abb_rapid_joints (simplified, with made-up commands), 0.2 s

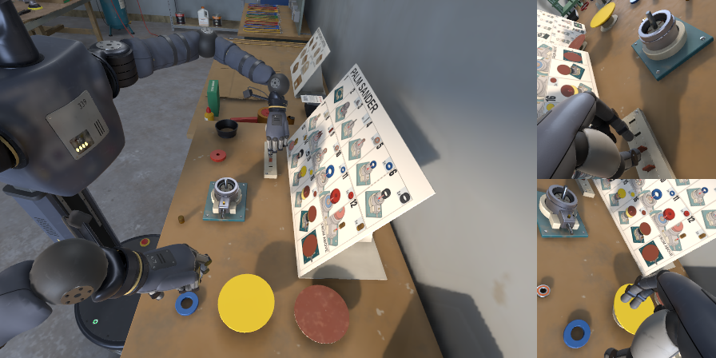R joints 71 76 -66 124 92 -60 -3, 443 -239 152, 0 0 -100, 64 77 0, 60, tips 15 9 124, 24 84 126, 6 84 125, -10 40 66, -22 39 59. L joints 86 66 -98 90 122 -59 -66, 516 304 63, 0 0 -100, -21 98 0, 3, tips 15 -34 125, 16 -60 126, 6 -43 74, -10 -40 66, -21 -39 59. Torso joints 682. Base. Camera 624 -430 656, -10 70 -70, 98 20 6
T_ROB_R: MoveAbsJ [71.2,76.2,-66.1,124.4,91.6,-60.3,-3.1], v10, fine, tool0;
T_ROB_R: g_MoveTo 60.4;
T_ROB_R: Set_thumb [15.2,9.0,124.4];
T_ROB_R: Set_index [23.7,84.4,125.6];
T_ROB_R: Set_middle [5.9,84.4,125.3];
T_ROB_R: Set_ring [-9.7,40.1,65.8];
T_ROB_R: Set_little [-21.6,39.4,59.0];
T_ROB_L: MoveAbsJ [86.0,65.6,-97.7,89.9,122.4,-59.4,-66.4], v10, fine, tool0;
T_ROB_L: g_MoveTo 2.9;
T_ROB_L: Set_thumb [15.5,-33.8,124.7];
T_ROB_L: Set_index [15.6,-59.9,125.5];
T_ROB_L: Set_middle [6.1,-43.5,74.0];
T_ROB_L: Set_ring [-9.7,-40.0,66.1];
T_ROB_L: Set_little [-21.1,-39.4,59.2];
Set_torso [682.0];
Set_base [0.0,0.0,0.0];

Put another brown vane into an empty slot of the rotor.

T_ROB_R: MoveAbsJ [71.2,76.1,-66.1,124.3,91.6,-60.3,-3.1], v10, fine, tool0;
T_ROB_R: Set_thumb [15.3,8.8,124.4];
T_ROB_R: Set_index [23.6,84.9,125.6];
T_ROB_R: Set_middle [5.9,84.6,125.3];
T_ROB_R: Set_ring [-9.8,40.2,65.7];
T_ROB_R: Set_little [-21.4,39.0,58.2];
T_ROB_L: MoveAbsJ [84.2,64.4,-97.7,88.3,122.5,-58.2,-67.0], v80, fine, tool0;
T_ROB_L: g_MoveTo 2.7;
T_ROB_L: Set_thumb [15.4,-33.9,124.7];
T_ROB_L: Set_index [15.5,-60.0,125.6];
T_ROB_L: Set_middle [6.6,-43.7,73.7];
T_ROB_L: Set_ring [-9.8,-40.1,65.5];
T_ROB_L: Set_little [-20.8,-39.5,59.3];
Set_base [0.1,0.0,0.0];
